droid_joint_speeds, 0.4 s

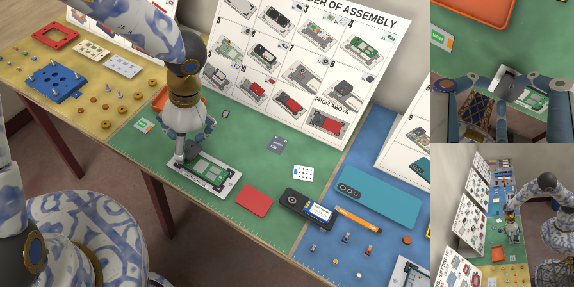R joints -48 39 -47 121 47 45 54, 424 72 42, -7 6 -100, 7 -100 -6, 49, tips 0 -30 134, 29 16 135, -30 16 135. Torso joints 538. Base. Camera 141 -272 647, 44 39 -81, 65 -76 -1

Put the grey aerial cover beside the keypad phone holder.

[-0.32, -0.06, 0.14, 0.12, 0.13, -0.25, 0.20, 0.76, 0.000, 0.000, 0.000, 0.000, 0.000, 0.000, 0.000, 0.000, 0.000, 0.000, 0.000, 0.000, 0.000]
